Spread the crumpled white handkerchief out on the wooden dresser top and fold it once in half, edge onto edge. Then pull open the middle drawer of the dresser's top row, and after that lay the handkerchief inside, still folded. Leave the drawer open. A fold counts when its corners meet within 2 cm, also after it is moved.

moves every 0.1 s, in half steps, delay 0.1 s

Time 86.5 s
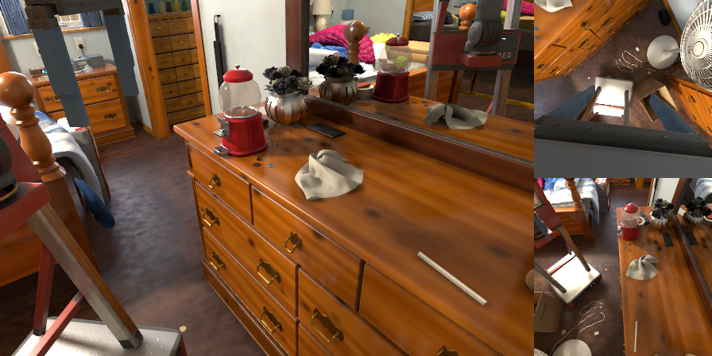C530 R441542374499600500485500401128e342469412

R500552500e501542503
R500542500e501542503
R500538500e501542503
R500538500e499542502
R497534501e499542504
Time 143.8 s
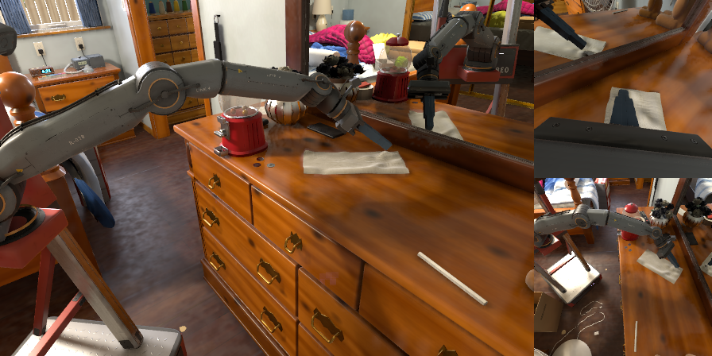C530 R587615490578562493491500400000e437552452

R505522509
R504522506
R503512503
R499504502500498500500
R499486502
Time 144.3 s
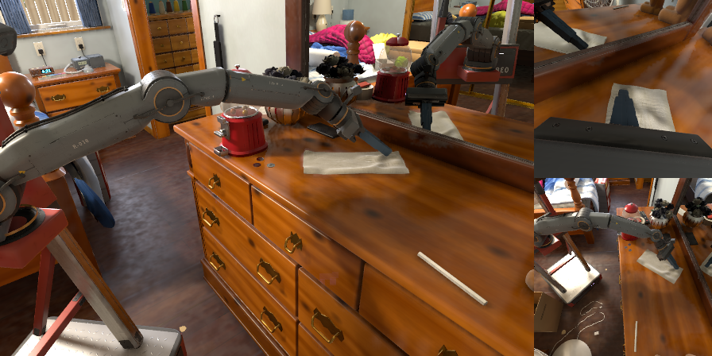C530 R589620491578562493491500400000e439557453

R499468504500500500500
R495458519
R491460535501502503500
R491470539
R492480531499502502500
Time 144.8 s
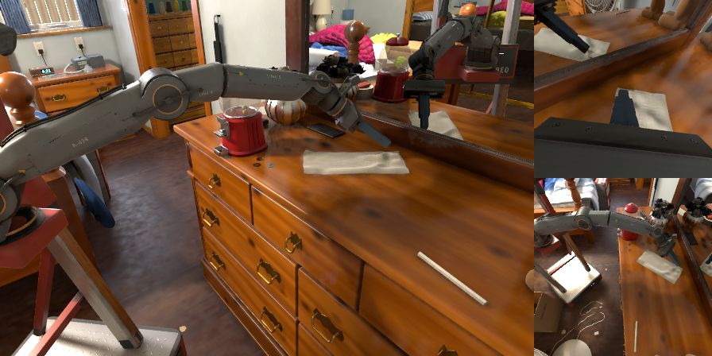C530 R587612496578563493491500400000e438558455

R495490517
hold
hold
R496504483
R490508466
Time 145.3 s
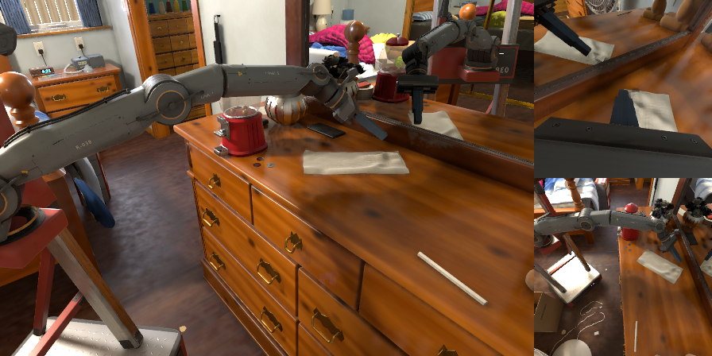C530 R587610499577563492490500400000e437558456

R485510451500498500500
R484516448
R490520460
R497526481
R501528496
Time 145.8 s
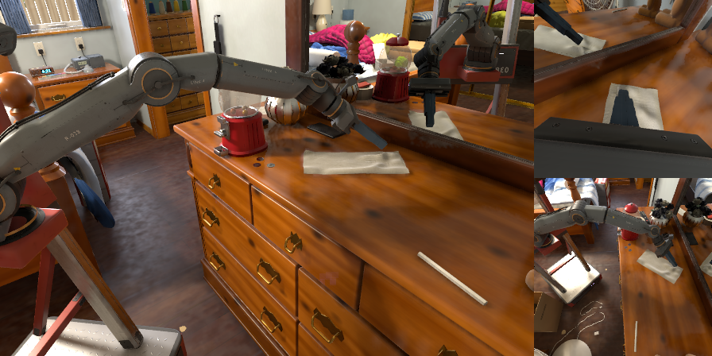C530 R584615489578563493491500400000e435546451

R506522502
R507520505
R507520505
R505510504
R502500501
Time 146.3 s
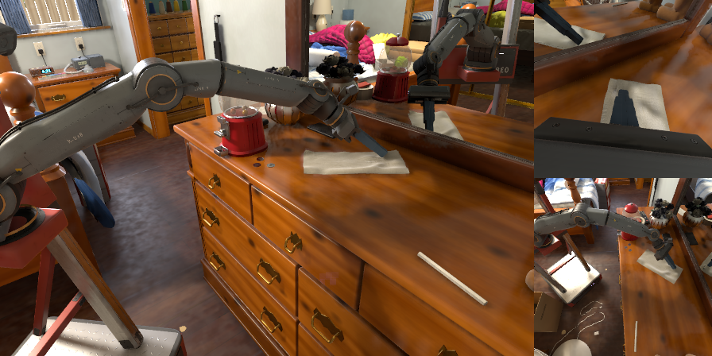C530 R585620489577563493491500400000e437551452

R503482499501498498500
R510466497
R526466495500500496500
R540480496
R538500496500500496500
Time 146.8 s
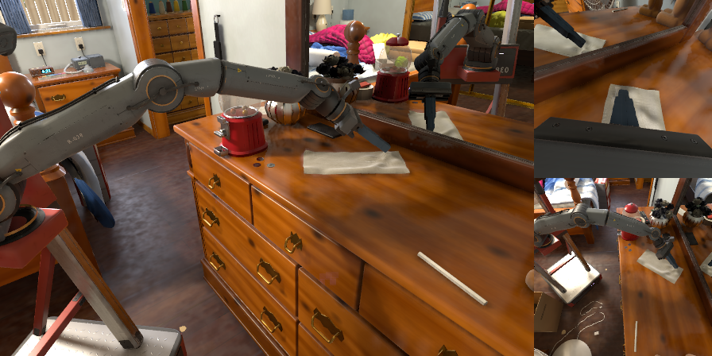C530 R589615489579561493492500400000e439555451

R527512498
R516520502
R509522506
R506520507
R503518508
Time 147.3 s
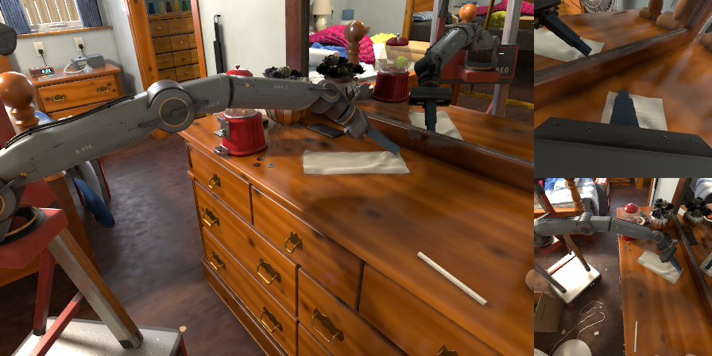C530 R594618489580560493492500400000e441563452

R502512505
hold
hold
R500500500
R499482502
R494462504
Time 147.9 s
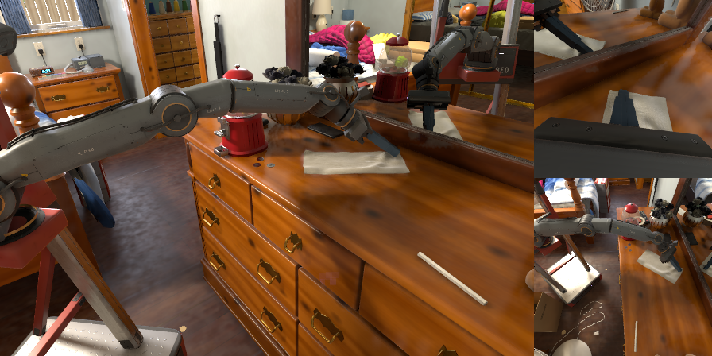C530 R594620490580560493492500400000e442566452

R477450519500502504500
R463454533502502507500
R462468537502502507500
R467476528500502506500
R480490518
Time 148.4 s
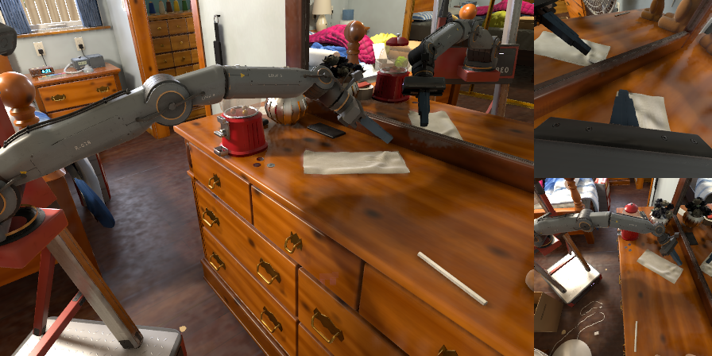C530 R588610496577563493490500400000e438558455

hold
hold
hold
R485496483501496503510
R466494467500492504511
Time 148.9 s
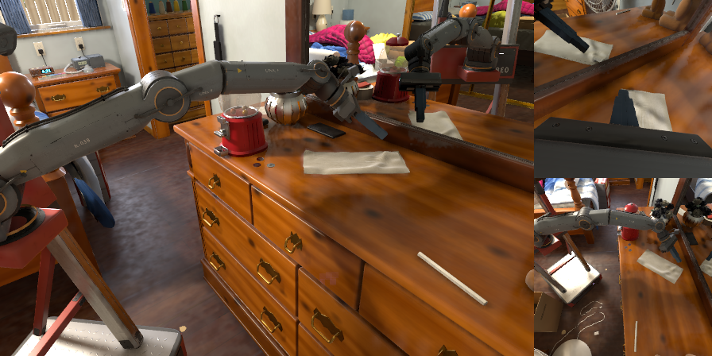C530 R586609498576564492490500401000e437558456

R444486446499486508500
R427492435497480512520
R415484421499478513500
R409486419499478514508
R408488416499478514500
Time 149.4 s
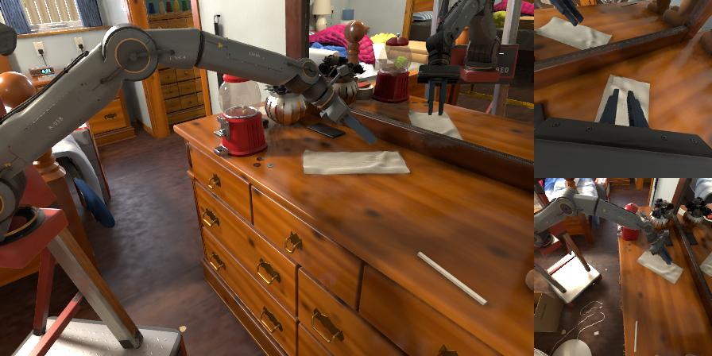C530 R569606482572570503506499400027e422522440

R408488416499478514509
R408488416499478514500
R409490419498476516508
R408498418498476516500
R405506419499476514507
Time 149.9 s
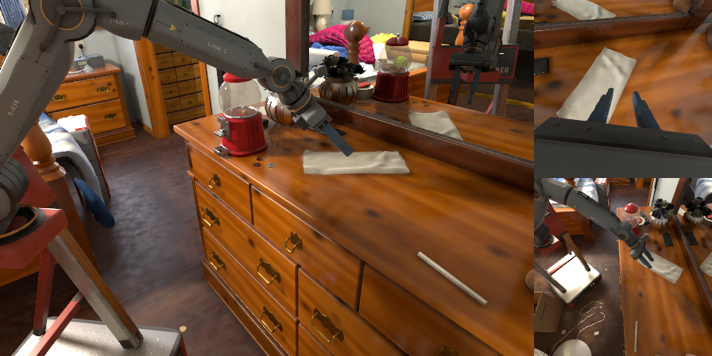C530 R547602462562577515524499403045e408506427

R404514421497478512500
R405522424499480508506
R406532427500482506500
R406538427498482506507
R407544431498482506500
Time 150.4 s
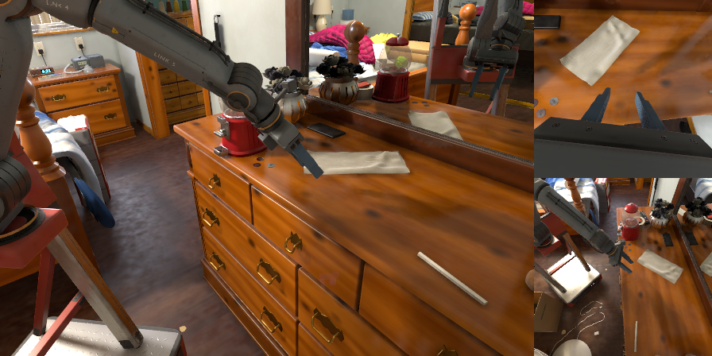C530 R520607439552582526543501410065e391494413

R411550432498482506505
R427568445499482504500
R447586460500484500500
R477596482504488495500
R501600498504494491500
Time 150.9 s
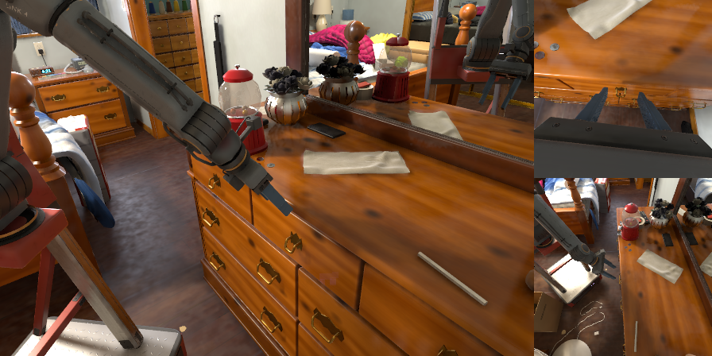C530 R501622426546582532556501417070e389494408

R518600509504498491500
R522592515504498491500
R520572514503498493500
R515548510502498494500
R509524506
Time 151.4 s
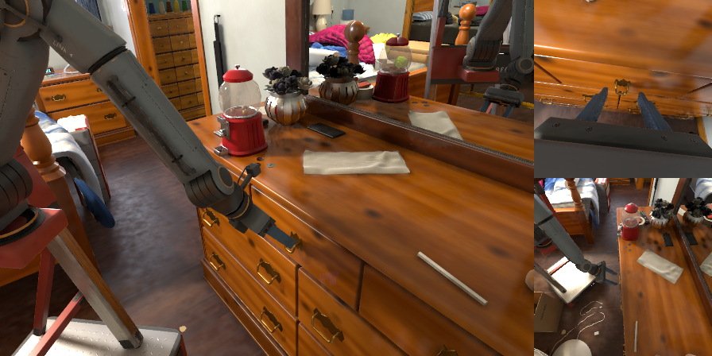C530 R505647428551577538559501419070e410505406

hold
hold
hold
R507510505
R513522511
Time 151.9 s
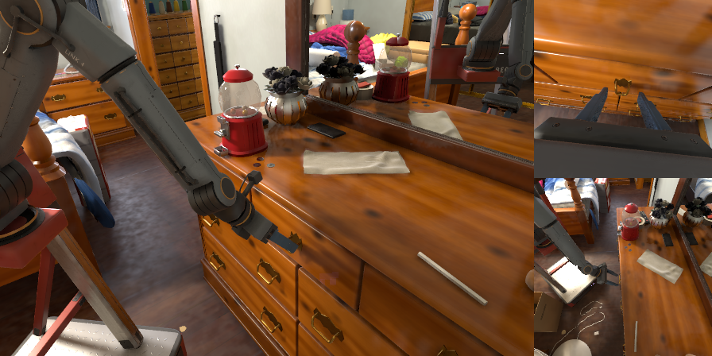C530 R506650429552577538559500419070e411507406

R516530515
R518528516
R518526516
R514522514
R508514507
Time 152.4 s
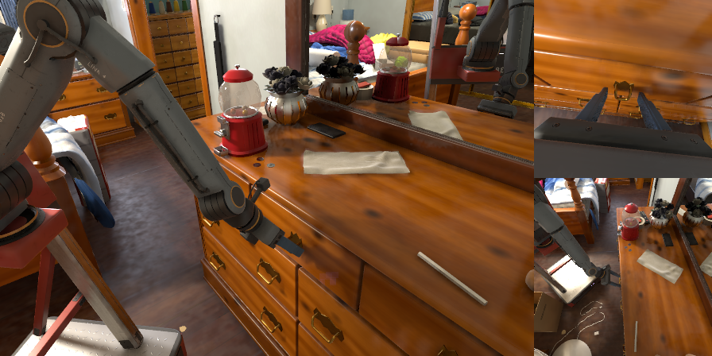C530 R510657433551577538559500419070e418512408

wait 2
R498500499500500500460
R498500499500500500460
R500498500500500500460
hold
R500500500500500500460
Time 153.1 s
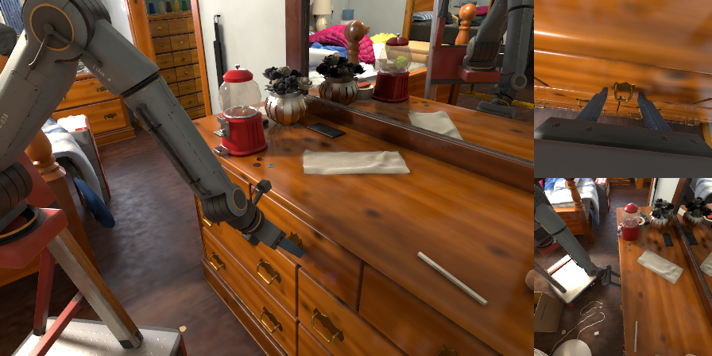C530 R510657433552577538559500419054e419512408

R500500500500500500460
R500500500500500500490
R500500500500500500490
R500500500500500500490
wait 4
R487500490
R470500477
R450500463
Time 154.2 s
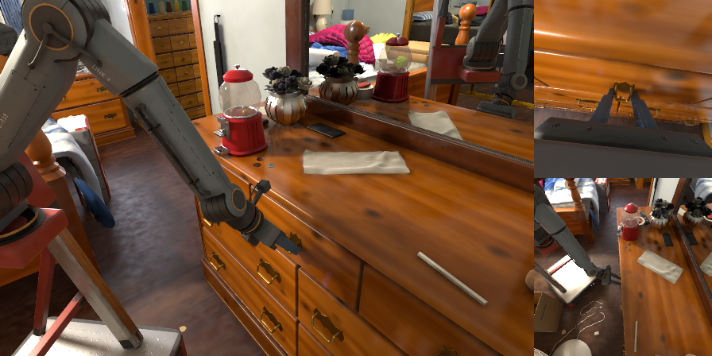C530 R509657432552576538559500419041e418512408

R440500457
R433502452
R430502449
R427502445
R427502445
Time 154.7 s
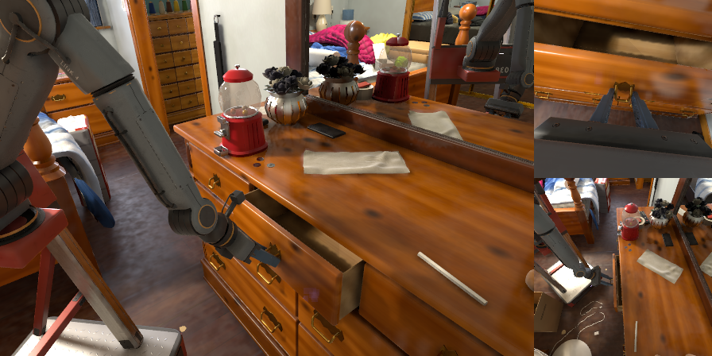C530 R492657420552576539560500420041e411507400

R428502448
R428502448
R427502445
R427502445
R429502446
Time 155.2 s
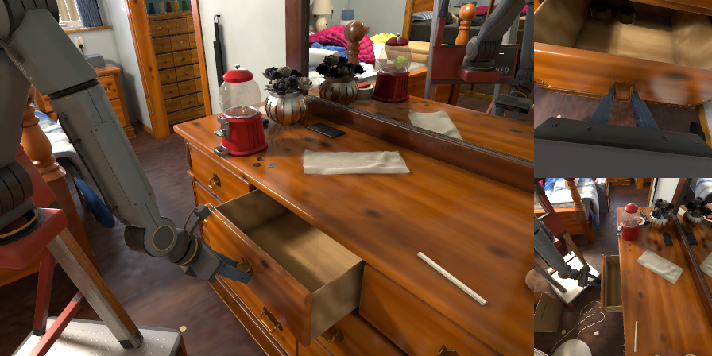C530 R476657408552576539560500420041e406504393

R429502446
R429502446
R430504449
R434504450
R440504455
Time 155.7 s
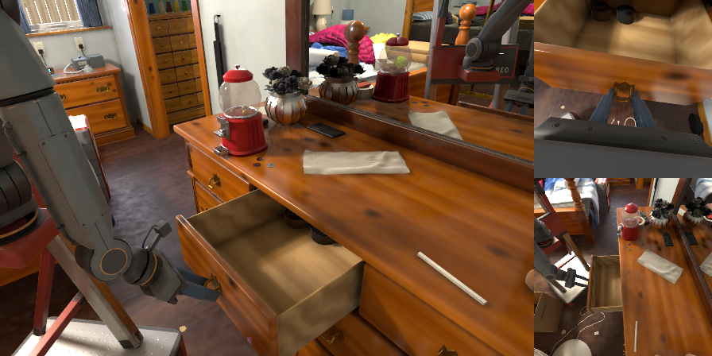C530 R458657395552576540560501420041e396502381

R454504465497502503500
R465504473
R481504484
R490504492
hold
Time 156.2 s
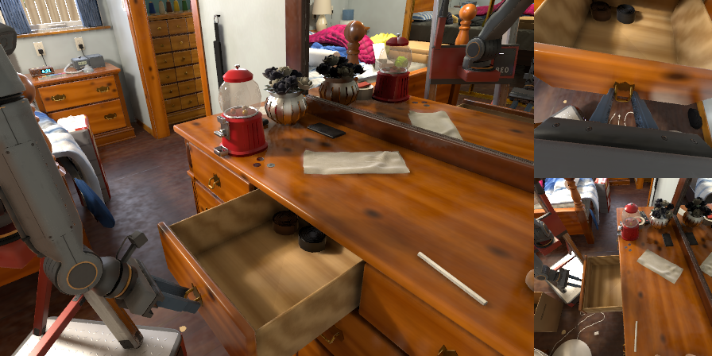C530 R451657390552576539560501420041e392501378

hold
R495504496497502501519
hold
hold
hold
hold
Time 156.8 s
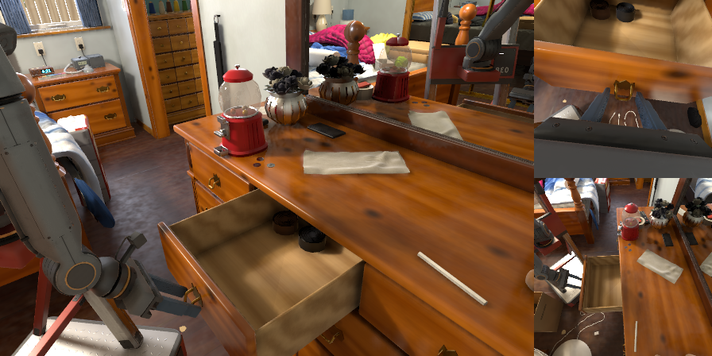C530 R450658389552576538559500419060e392501378

hold
R497486497499500502505
R490466492495500507500
R487440490491502512504
R487418495489504517500
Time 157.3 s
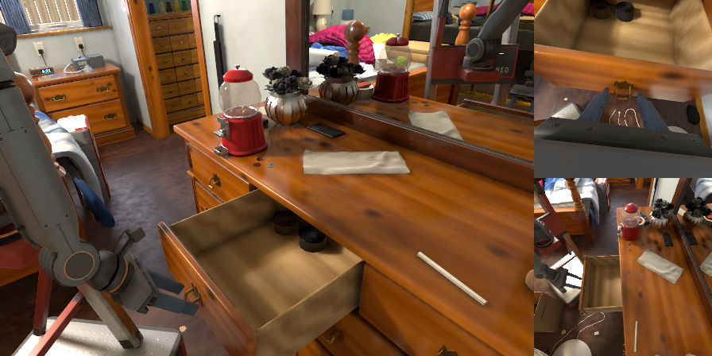C530 R449653388549579536559500419069e388498381

R491408501490508520500
R501412509489510522500
R507418514491512522500
R513426520491514522500
R518432524490514524500
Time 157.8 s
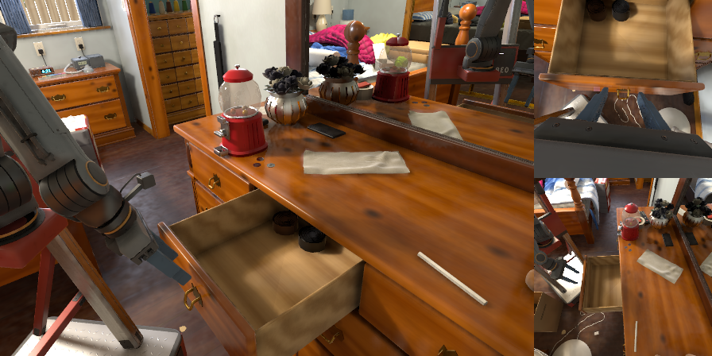C530 R449629390535591523551502414069e360486405

R527436534491514522500
R547442555493516519500
R569454577495518513500
R584472591497518512500
R591484596500518511500
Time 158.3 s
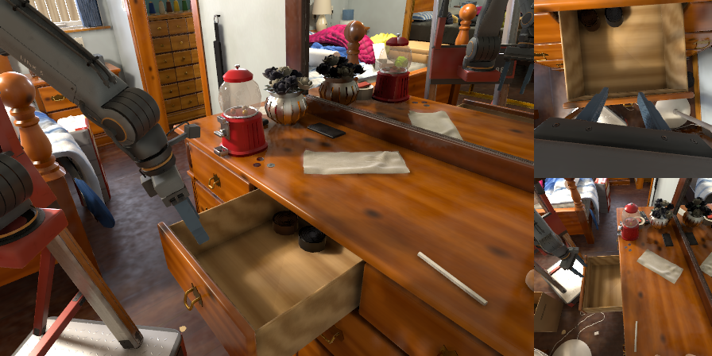C530 R463615406523597512537502407069e361486409

R594490599501516509500
R594490599500516506500
R595492602499516508500
R594492599501516509500
R594492599501516509500
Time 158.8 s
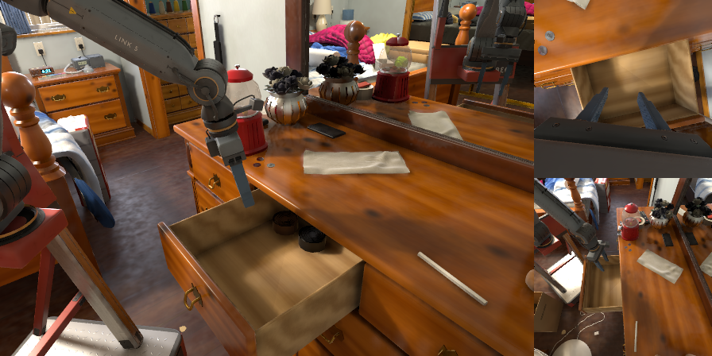C530 R488612432516598506523502403069e384492416

R594490599500516506500
R596492600499516508500
R594490599499516508500
R594492599499516508500
R592490599500514506500
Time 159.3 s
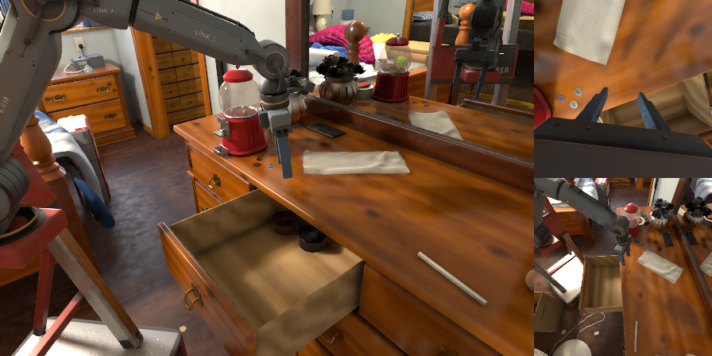C530 R513610458509600502508501400069e410507429

R589492591500514506500
R582494586500514506500
R571512575500512506500
R562530565500510504500
R547548549500510504500
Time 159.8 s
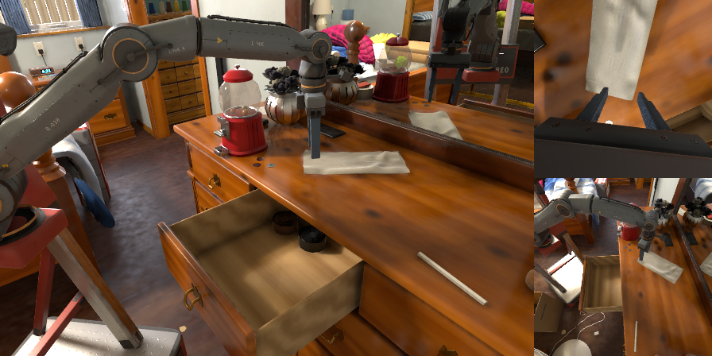C530 R533611480502600500496500400069e433537443

R534556535500508504500
R519552516
R510542508
R502522501503500499500
R502512501
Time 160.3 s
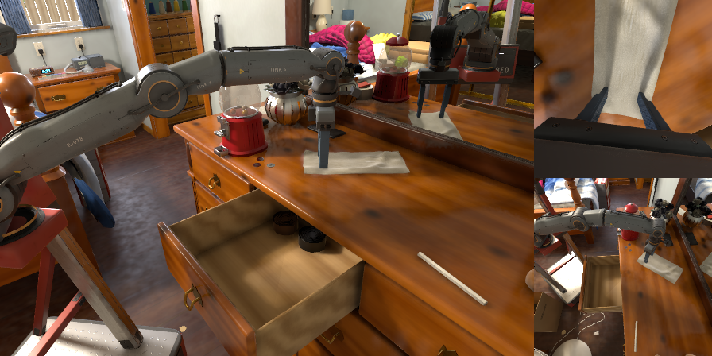C530 R537622485500600500493500400069e439552446

hold
hold
hold
R493504486500490500500
R485504473500482500500
R481504462500478500500
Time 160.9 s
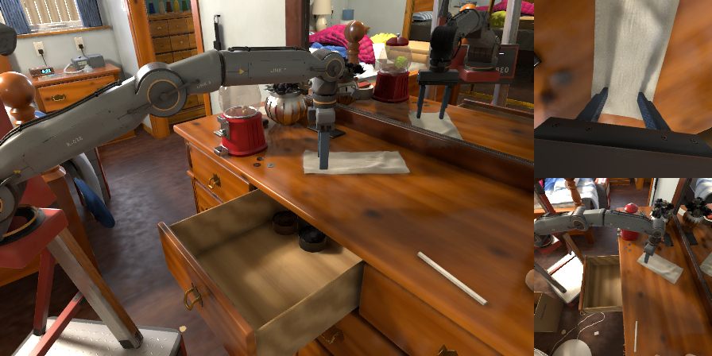C530 R536622483500600500497500400069e438547445

R481504462500476500500
R480504464500478500500
R482504469500480500500
R490504481500488500500
hold
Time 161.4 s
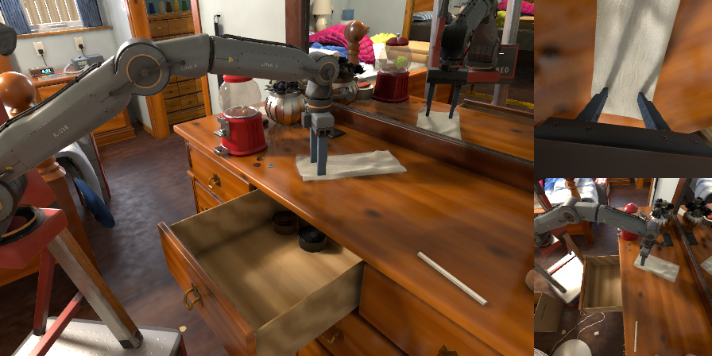C530 R532622476500600500514500401068e433537441

R499504497
hold
R498504495500498500500
R492504482500492500500
R485504466500484500500
R478504453500478500500
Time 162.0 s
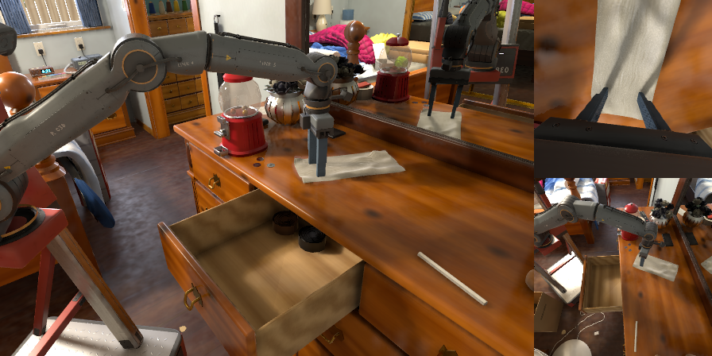C530 R531622473501600500520500402068e431532439

R472504446500472500500
R472504441499470502500
R472504440499470502500
R472504440500472500500
R472504440500472500500
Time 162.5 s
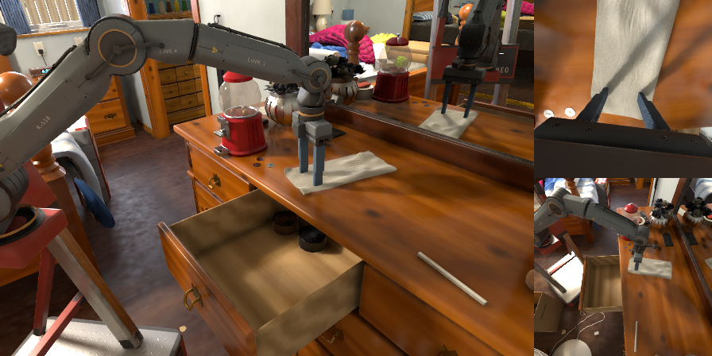C530 R525622460500600500541500409068e427524433

R474504440499474502500
R474506440499474502500
R475506438500476500500
R476506441500478500500
R481506450497484501500
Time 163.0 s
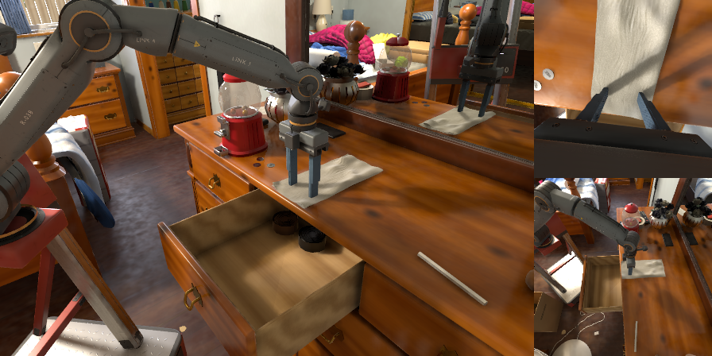C530 R518622444501600501563500422068e420514424

R485506462497488501500
R492506477500492500500
hold
hold
hold
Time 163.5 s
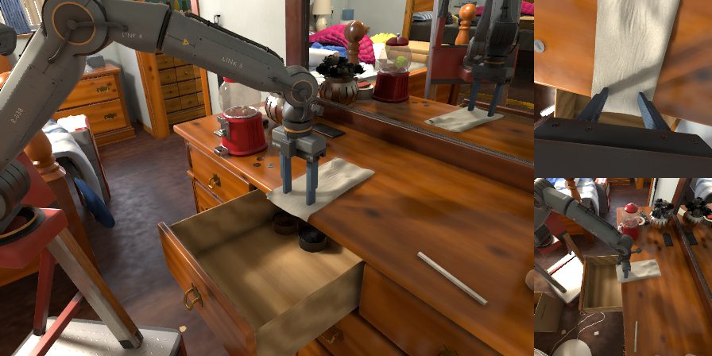C530 R516622438501600501569500428068e418513422

hold
hold
R497482497501508498496
R493460495506516496490
R483454493520532488493
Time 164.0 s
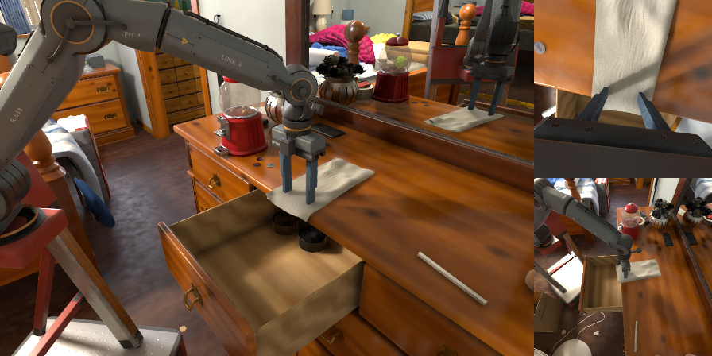C530 R515619437502600502565501424069e416510421

R475466492533544483490
R468474489543552478500
R465482491546554477497
R465484486546554477500
R467484487545554479492
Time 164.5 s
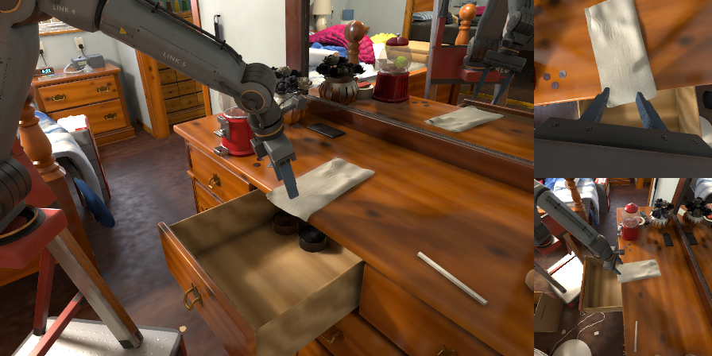C530 R508613435525593528531520407062e399499413

R471488486542550482500
R477494489539544483500
R478502489540540486496
R477508489546536492500
R475514492555532496500
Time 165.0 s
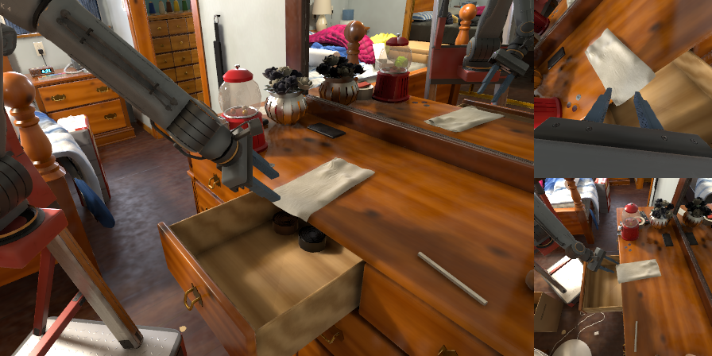C530 R500612432554571545496556418052e382491407

R477522493562532496500
R480526492565534498500
R484530492566534496500
R490532494564532495497
R500534500551524496500
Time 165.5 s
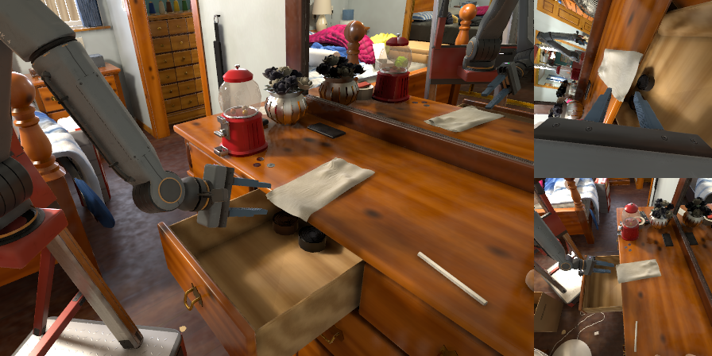C530 R494619430572538558479592466052e396498400

R509532506537514499500
R509520506520504499500
hold
hold
hold
